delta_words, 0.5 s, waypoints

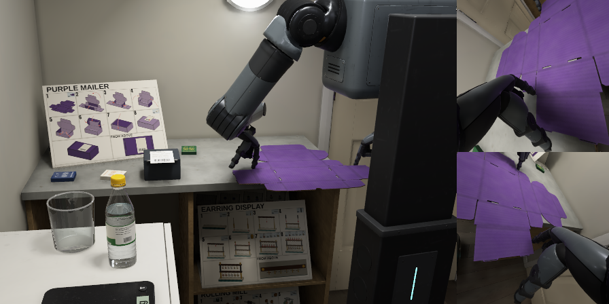R 539 589 1622, 11 99 -6, -86 13 50, 71, tips 17 -13 122, 29 105 124, 6 44 75, -13 40 67. L 65 579 1555, -25 97 -3, -67 -20 -71, 65, tips 17 13 122, 28 -93 126, 6 -44 75, -13 -40 67. Base. Camera 1457, 1 33 95, 100 -2 0

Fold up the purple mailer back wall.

R right 16 near 8 tipaway 0 close 1t500500500i500499500m500500500r500500500 L right 17 down 4 near 12 tipnear 1 open 1t500500500i500497500m500500500r500500500
